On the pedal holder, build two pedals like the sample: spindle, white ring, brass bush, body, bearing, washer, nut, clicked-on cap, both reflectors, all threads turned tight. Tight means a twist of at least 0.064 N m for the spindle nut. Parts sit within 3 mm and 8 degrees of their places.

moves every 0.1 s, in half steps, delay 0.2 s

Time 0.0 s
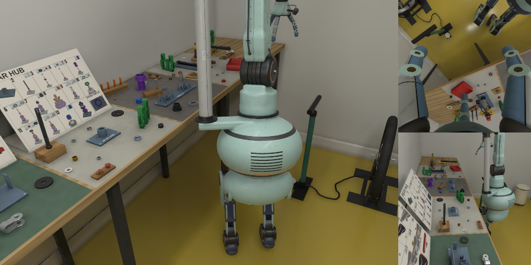C530 R590592633500600500400500498142t500418647i571541647m429541647e550513558

hold
B502498503
B506492510
B511485520
B517478529
B522472536
B524469540
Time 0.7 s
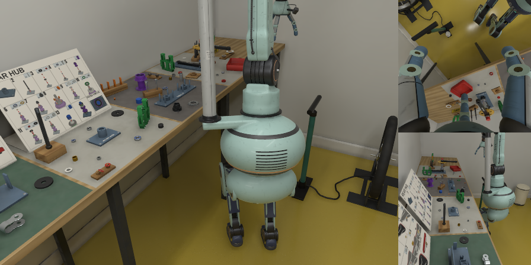C530 R591592639500600501400501493142t500418647i571541647m429541647e555513562

B525468542
B524469541
B522472537
B518477531
B513483523
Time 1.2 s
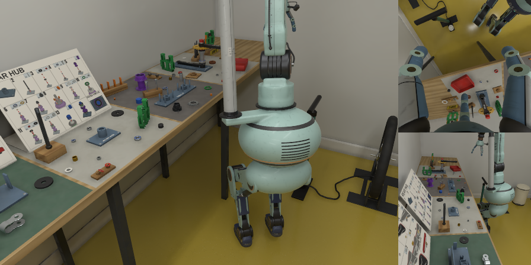C530 R594592658500600500402500478142t500418647i571541647m429541647e570513576

B508490514
hold
hold
hold
hold
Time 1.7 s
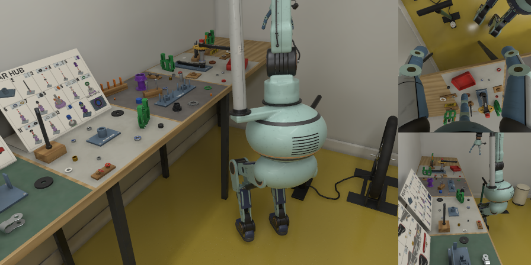C530 R594592664500600500404500473142t500418647i571541647m429541647e574513581

hold
hold
hold
R508498502499518497500t500509500i492495500m508495500
R515494505498536495500t500512500i490494500m510494500
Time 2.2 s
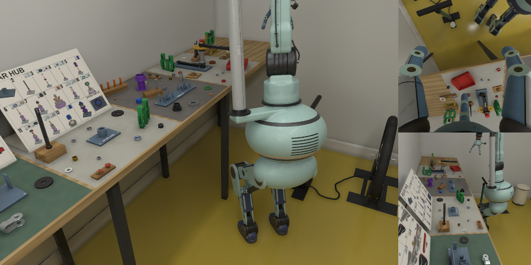C530 R594592663500600500404500473142t500418647i571541647m429541647e574513581

R519496507497546492500t500511500i490495500m510495500
R521498507496554489500t500508499i491495499m509495499
R522502506499558488500t500506500i491495500m509495500
R523506506499562488500t500505500i491494500m509494500
R525510507500564487500t500506500i490494500m510494500
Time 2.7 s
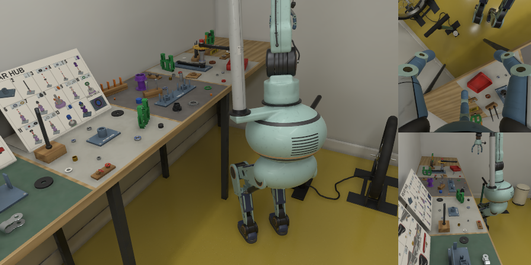C530 R599592665507600497402508517114t500434647i556532647m444532647e574513584

R526512510502564486500t500507500i490494500m510494500
R527514508503564484500t500508500i490495500m510495500
R525514507505562485500t500508500i496498500m504498500
R523516506505562485500t500508500i496498500m504498500
R525518507506564483500t500508500i497498500m503498500
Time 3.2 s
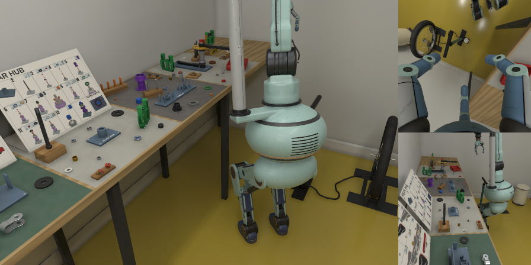C530 R607595667516598491431518570087t500444647i542525647m458525647e576514590

R525518507508564482500t500499500i499499500m501499500
R525518507508562482500t500503500i491495499m509495499
R525520507510562483500t500505500i499499500m501499500
R525522507511562481500t500507499i493496499m507496499
R525520507512560479500t500503500i503502500m497502500
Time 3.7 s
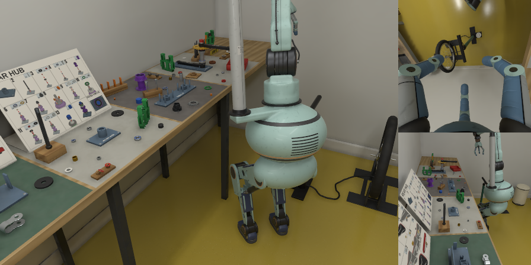C530 R614600669525596486485518597073t500451647i537521646m463521646e578516597

R525520507515560478500t500501500
R525520507515560478500
R525520507515560478500i502501500
R525520507517560477500
R525522507520558476500
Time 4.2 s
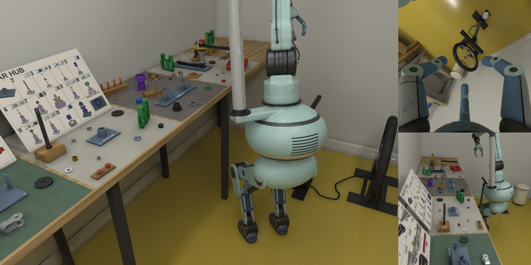C530 R621605670534592480543503590075t500455647i539523646m461523646e579518604

R525524507520558476500
R525524507520556476500
R525524507521556474500
R523522506521552474500
R514514504514532484500
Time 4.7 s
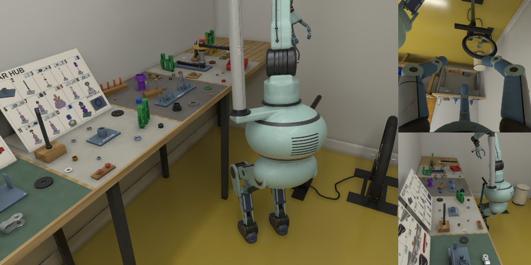C530 R628611672543587476581475553075t500455647i539523646m461523646e581521611

hold
hold
hold
R512512503510522489500
R522524506521546479500
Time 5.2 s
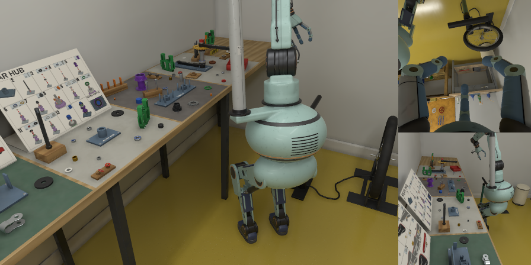C530 R630613673545586475585467540075t500455647i539523646m461523646e582522613

R527532508526554472500
R525532507526552472500
R523534508526550472500
R523536506525546474500
R522536506524540476500
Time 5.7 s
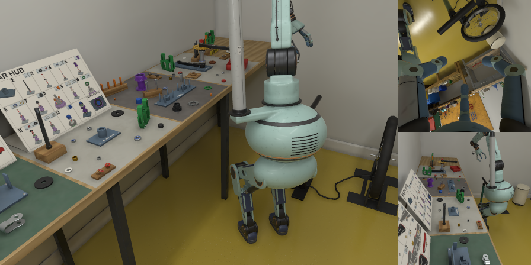C530 R637621674552580470582443490075t500455647i539523646m461523646e584527621

R516540503520532481500
R508570502512520488500
R504604502505508494500
R501622503
R500626500
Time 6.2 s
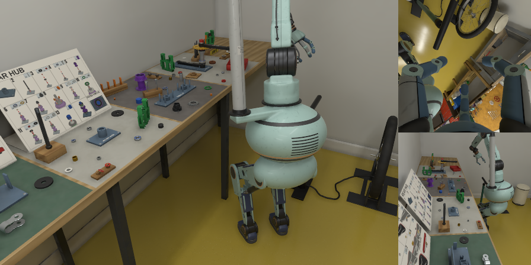C530 R641638675556576468567436463075t500455647i539523646m461523646e586535631

R499626497
R498626499502500501500
R498628499
R500626500
R500628500
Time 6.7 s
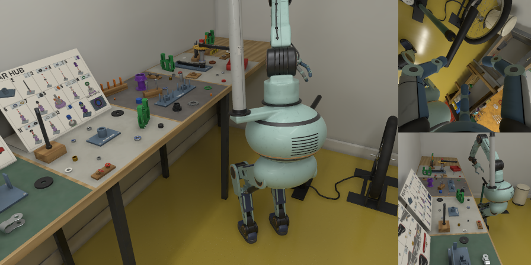C530 R641672675556576468566435462075t500455647i539523646m461523646e590554648

R500626500
R499628497
R498624499
R500624500
R500620500
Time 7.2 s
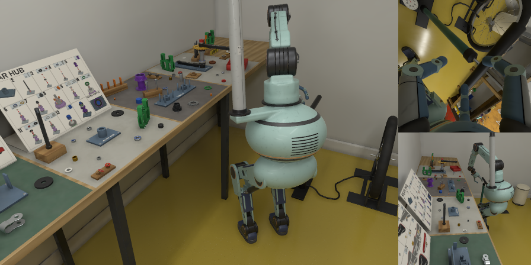C530 R641707675556576468566435462075t500455647i539523646m461523646e593582660

R500604500
R500582500
R500546500
hold
R500500500
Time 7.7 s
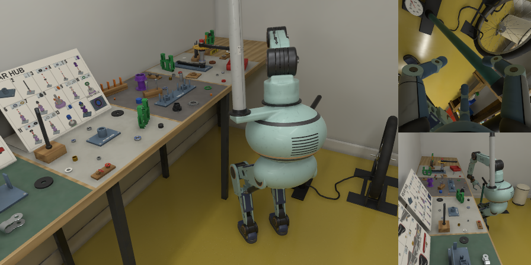C530 R641732675556576468566435462075t500455647i539523646m461523646e594605663

hold
R505502498
R526510492
R548518482
R559522477
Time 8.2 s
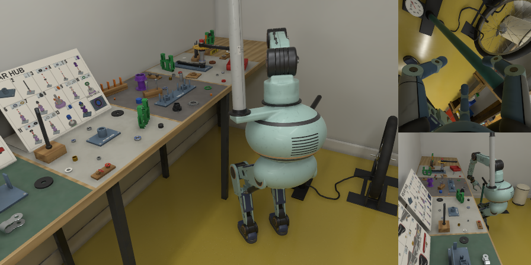C530 R643733675556577468567436462075t500455647i539523646m461523646e595605663

R558522474
R547516475
R533510482
R518504489
hold
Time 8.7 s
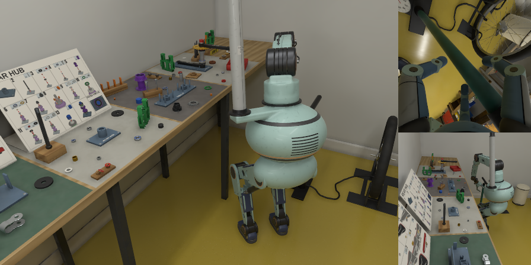C530 R656737668556577468567436462075t500455647i539523646m461523646e605609660

hold
hold
R504500500
R510500498t500505500i496498500m504497500
hold
R503500499t500505500i496498500m504497500
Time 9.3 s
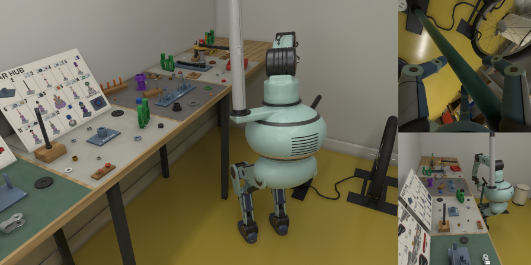C530 R658738668556577468567436462074t500456647i539523646m461523646e606609660

Rt500505500i496497500m504498500
Rt500505500i496497500m504498500
Rt500505500i496497500m504498500
Rt500501500i496498500m504498500
Ri496498500m504498500
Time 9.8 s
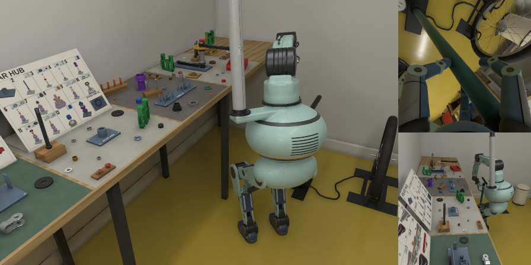C530 R658738668556577468567436462059t500463647i533519647m467519647e606609660

Rt500499500i496498500m504498500
Ri496498500m504498500
Ri496498500m504498500
Ri496498500m504498500
Ri496498500m504498500
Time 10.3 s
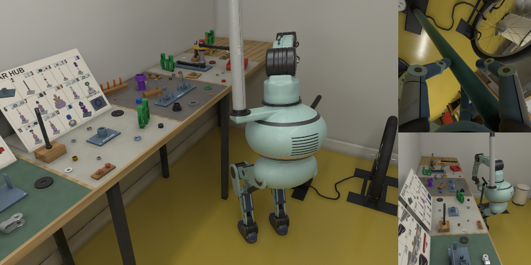C530 R658738668556577468567436462052t500462647i527516646m473516647e606609660

Ri496498500m504498500
Ri496498500m504497500
Ri496498500m504497500
Ri496497500m504497500
Ri496497500m504498500
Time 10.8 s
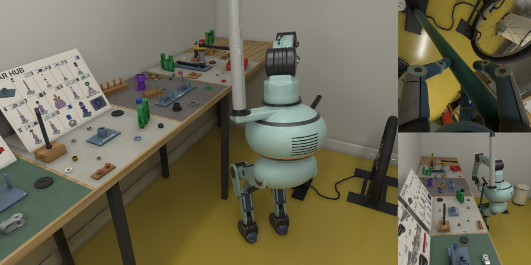C530 R658738668556577468567436462043t500462647i522513646m478512647e606609660

Ri496497500m501500500
Ri496498500
Ri496498500
Rt500509498i491495496m511494496
Rt500524492i474485483m528484483
Rt500537483i462478466m540477466
R500500500t500538481i460477461m542475461
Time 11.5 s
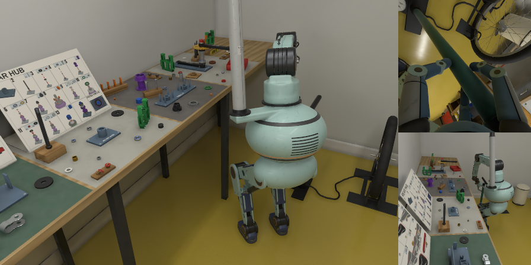C530 R658738668556577469567436462035t500464646i516509646m481511647e606609660

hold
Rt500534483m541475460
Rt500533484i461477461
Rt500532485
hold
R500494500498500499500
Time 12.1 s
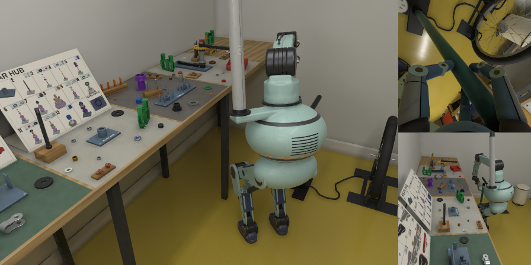C530 R659738668555578469567437461031t500469644i515509646m482512646e607609660

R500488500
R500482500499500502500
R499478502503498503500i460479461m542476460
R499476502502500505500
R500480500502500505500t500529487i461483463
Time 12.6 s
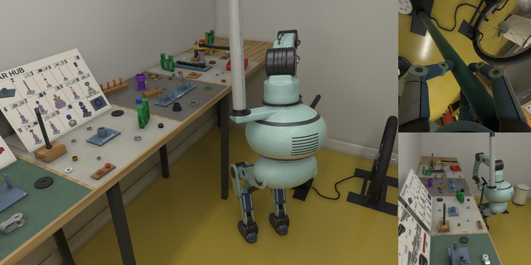C530 R659736668553580471570440461029t500470643i514505645m481513647e608605660

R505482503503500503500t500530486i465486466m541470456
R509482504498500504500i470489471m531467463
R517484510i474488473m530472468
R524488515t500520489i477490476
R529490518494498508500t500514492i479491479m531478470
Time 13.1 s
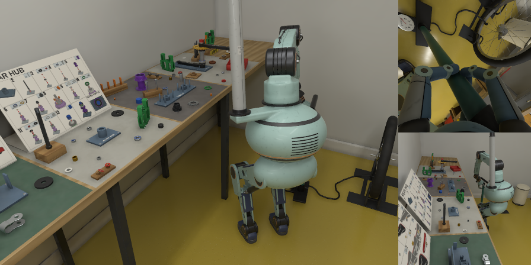C530 R661732670552582474570443457005t500485639i500497637m491510642e610601659

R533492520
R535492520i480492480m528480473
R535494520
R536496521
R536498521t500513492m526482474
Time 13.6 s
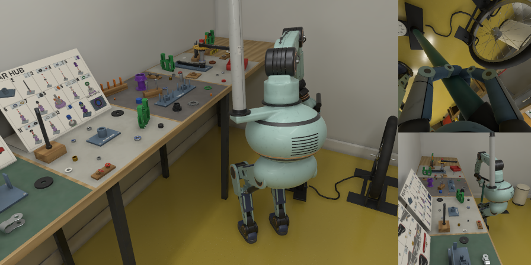C530 R671731675551581473571442459002t500485639i499496636m495506640e614604657

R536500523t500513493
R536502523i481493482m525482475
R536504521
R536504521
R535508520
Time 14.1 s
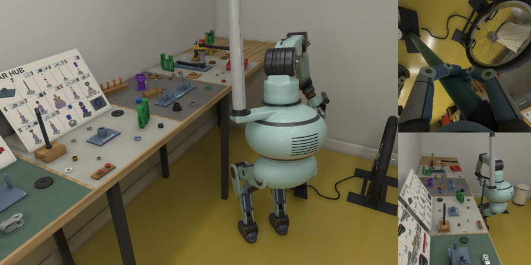C530 R681730681550582472572443460002t500485640i498495635m498507639e619610655

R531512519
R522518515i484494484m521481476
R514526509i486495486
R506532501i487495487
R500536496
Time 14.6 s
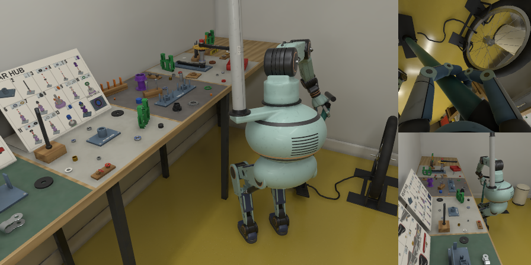C530 R688731686549583473572444460003t500486639i494494632m500507638e623619653

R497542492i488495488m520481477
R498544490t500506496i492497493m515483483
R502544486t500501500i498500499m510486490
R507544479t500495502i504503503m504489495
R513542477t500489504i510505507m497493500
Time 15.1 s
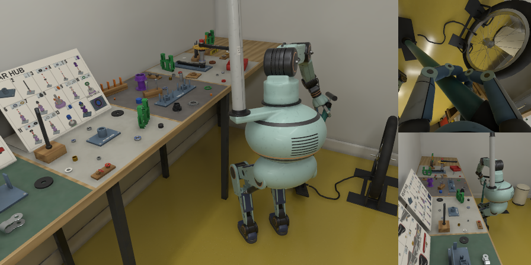C530 R689732687549583473573444460004t500487639i493496632m501509638e623621652

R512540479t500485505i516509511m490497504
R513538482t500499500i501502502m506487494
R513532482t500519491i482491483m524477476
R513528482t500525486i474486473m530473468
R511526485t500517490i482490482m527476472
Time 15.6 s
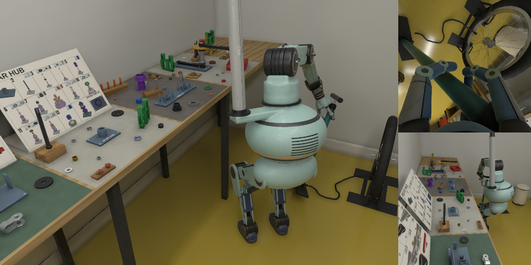C530 R694734683548583473573445461006t500483641i497498635m495512641e626623650

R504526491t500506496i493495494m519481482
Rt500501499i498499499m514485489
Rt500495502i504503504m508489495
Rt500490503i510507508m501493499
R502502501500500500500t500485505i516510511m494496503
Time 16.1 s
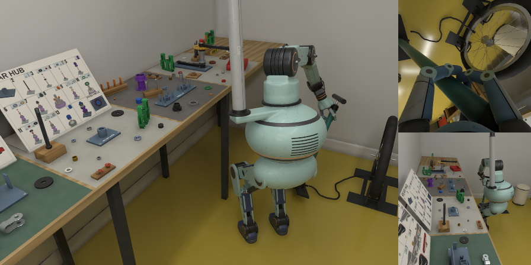C530 R696735682549583472573444461006t500485640i493495632m496509640e627624649

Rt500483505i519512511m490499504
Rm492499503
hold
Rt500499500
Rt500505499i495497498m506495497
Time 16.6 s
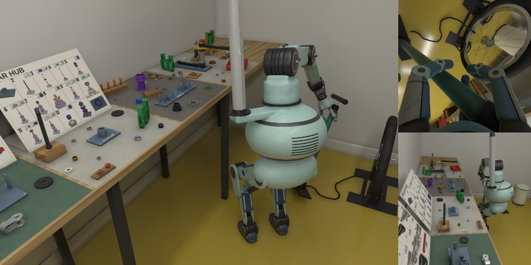C530 R696735682549583472573444461029t500466646i513508644m485510645e627624649

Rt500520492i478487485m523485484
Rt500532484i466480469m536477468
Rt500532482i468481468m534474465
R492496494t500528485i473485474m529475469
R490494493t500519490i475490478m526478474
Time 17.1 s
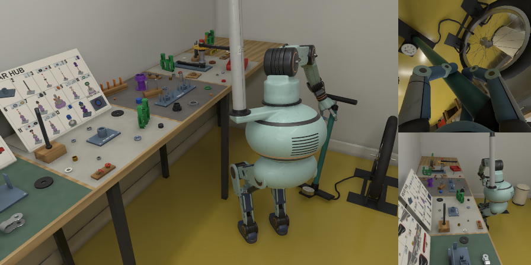C530 R697736682551582474572443461002t500485639i500496636m500508638e627624649

R489490490499502502500t500520489m524478473
R487488485502502501500t500522487i479491481m524477471
R484486482501502503500t500523486i479491481m526478469
R481488478501500503500i480492481
R479488475501500503500t500524485i480492480
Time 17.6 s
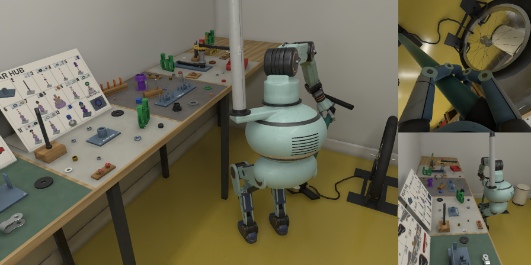C530 R694735680553581476570442458005t500485642i492492633m503504640e626618651

R475490473501500503500t500521486
R474492470500502504500t500519486
R475494469500502504500i484493482
R477496469502500505500
R479498470501500507500
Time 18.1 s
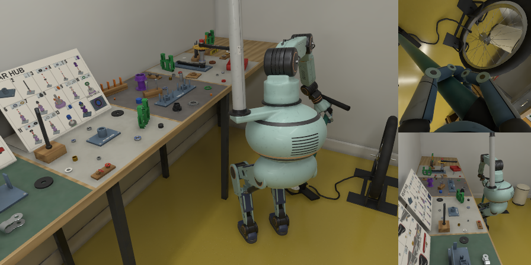C530 R688733674558579480567440456004t500491641i489491632m505503639e623609653

R481500474499502506500t500518487
R486504478499502506500
R489504482
R492506483498500508500
R495506487
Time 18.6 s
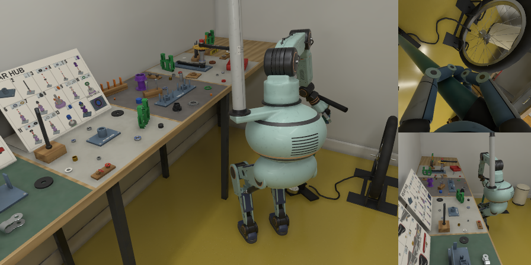C530 R684732670560578482565440454004t500491641i489491632m505503639e621605654

hold
hold
hold
R501508494
R502506496 B498501500
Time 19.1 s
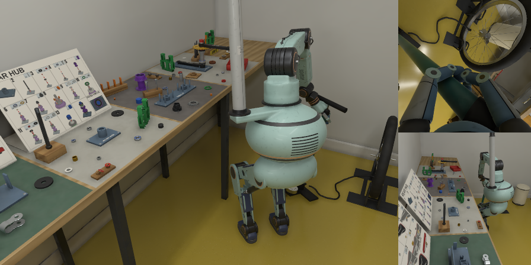C530 R684732669560578482565440453004t500491641i488491632m505503639e621604654

R500506500 B496501500
R500506504 B495502500
R501506507 B494503500
R501506512 B492504500
R502506514 B490504500
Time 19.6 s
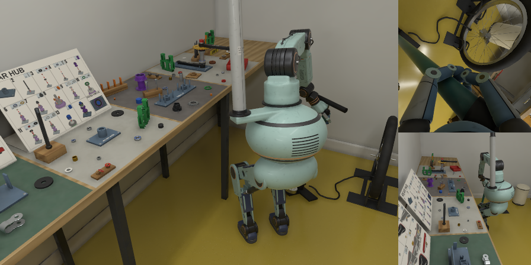C530 R684732669559578482565440453004t500491641i488490631m505503639e621605652

R503506517 B489504500
R502506521m523481470 B488504500
R500506524 B487505500
R502506525 B486506500
R503506526i485494483 B485506500
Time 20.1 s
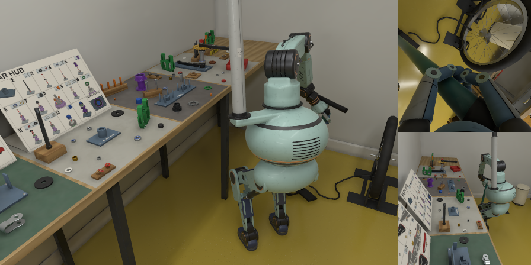C530 R684732669559578482565440453004t500491640i488490631m505503639e619608646

R503506526 B485506500
R503506526 B485506500
R503506528 B485506499
R503506528 B485506499
R503506528 B486506500
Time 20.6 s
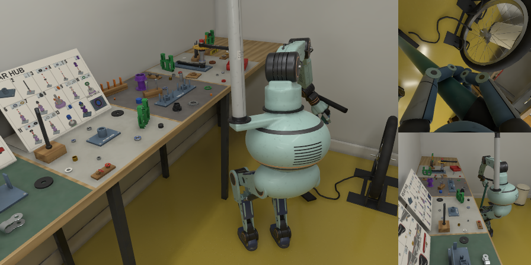C530 R684732669559578482565440453004t500491640i488490631m506502639e617613637

R503506526 B486506500
R502506525 B487505500
R501506522 B488505500
R502506521 B489504500
R501506516 B490504500
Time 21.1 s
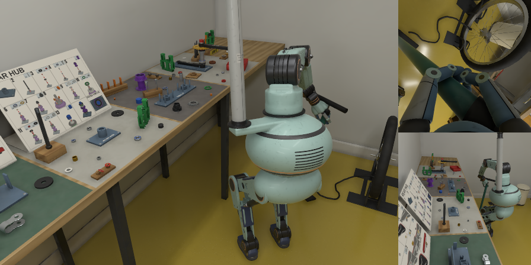C530 R684732669559579482565440453004t500492640i488490631m506502639e616620629

R502506514 B491504500
R502506510 B493503500
R501506507 B494502500
R500506504 B496501500
R500506500i486495484 B498501500
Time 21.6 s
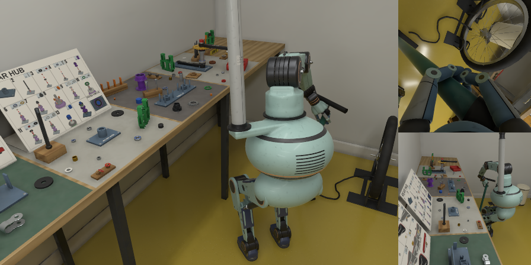C530 R684732668559579482565440453005t500492640i487490631m506502639e615625623

hold
hold
hold
R500496500500500500500
R500492500
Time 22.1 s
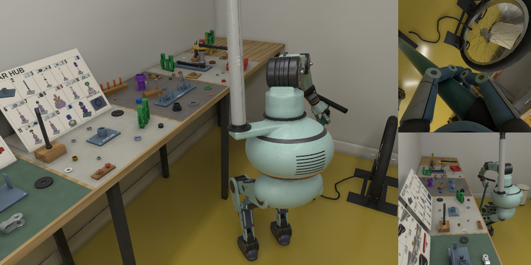C530 R684732668559579482565440453004t500492640i487490631m506502639e614626623

R500488500t500523485i480491482m529478467
R501482498
R500476500t500524485i480492481m529478467
R498472499t500524485i484493480m525477469
R496470498t500522486m521479473
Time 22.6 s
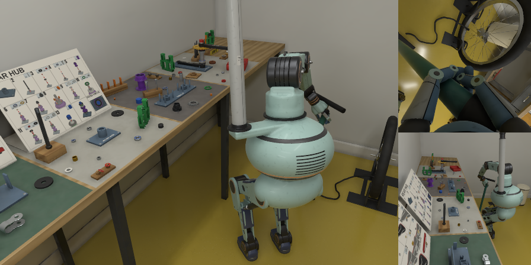C530 R684730669562577483563438452012t500497639i480486630m515500635e614623624

R496472500t500521485
R496468500496500514500m521478471
R496470498495500515500
R497478497495502515500
R497486497
